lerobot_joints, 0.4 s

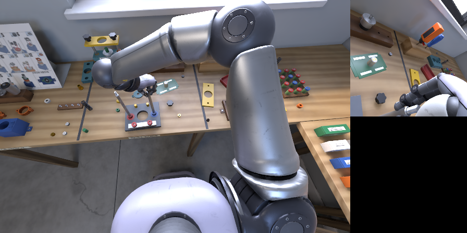R joints 125 -2 61 96 101 89 -40, 444 64 187, 0 0 -100, 60 -80 0, 3, tips 10 29 104, 21 43 105, 5 46 105, -8 35 48. Torso joints 814. Base. Head -6 63. Camera 112 -6 617, 45 -5 -89, -10 -99 0
{"j1.pos": 125.5, "j2.pos": -2.4, "j3.pos": 60.9, "j4.pos": 96.1, "j5.pos": 100.9, "j6.pos": 88.7, "j7.pos": -40.5, "grip.pos": 3, "thumb_x.pos": 9.9, "thumb_y.pos": 29.2, "thumb_z.pos": 104.0, "index_x.pos": 20.6, "index_y.pos": 43.1, "index_z.pos": 104.9, "middle_x.pos": 5.2, "middle_y.pos": 45.6, "middle_z.pos": 104.9, "ring_x.pos": -8.4, "ring_y.pos": 35.4, "ring_z.pos": 47.5, "t1.pos": 814.5, "forward.pos": 0.0, "left.pos": 0.0, "turn_left.pos": 0.0, "pan.pos": -5.8, "tilt.pos": 62.9}

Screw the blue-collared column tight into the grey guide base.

{"j1.pos": 115.3, "j2.pos": -11.6, "j3.pos": 57.1, "j4.pos": 63.7, "j5.pos": 130.0, "j6.pos": 108.5, "j7.pos": -1.9, "grip.pos": 0, "thumb_x.pos": 14.9, "thumb_y.pos": 39.8, "thumb_z.pos": 101.0, "index_x.pos": 19.1, "index_y.pos": 40.3, "index_z.pos": 104.3, "middle_x.pos": 5.2, "middle_y.pos": 40.6, "middle_z.pos": 102.8, "ring_x.pos": -8.3, "ring_y.pos": 35.4, "ring_z.pos": 47.4, "t1.pos": 814.5, "forward.pos": 0.2, "left.pos": 0.0, "turn_left.pos": 0.0, "pan.pos": -5.7, "tilt.pos": 62.8}
